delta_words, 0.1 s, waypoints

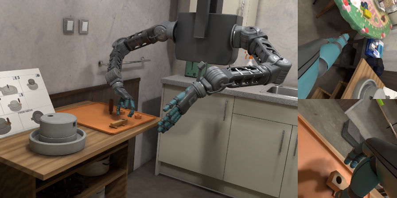R -98 456 1565, -10 95 -30, 84 -9 -53, 60, tips 15 9 125, 24 84 125, 6 84 125, -10 40 66. L 54 259 1061, -92 19 33, 12 -68 72, 29, tips 55 -104 74, 27 -144 97, 5 -153 102, -18 -145 97. Base. Camera 518, 2 23 97, 100 -7 0

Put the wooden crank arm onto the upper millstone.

R left 2 down 34 near 8 tipaway 0 close 8t501505500i500495500m500495500r500500500 L right 0 tipaway 0 close 1t500500501i500500500m499500500r500500500 B500500500
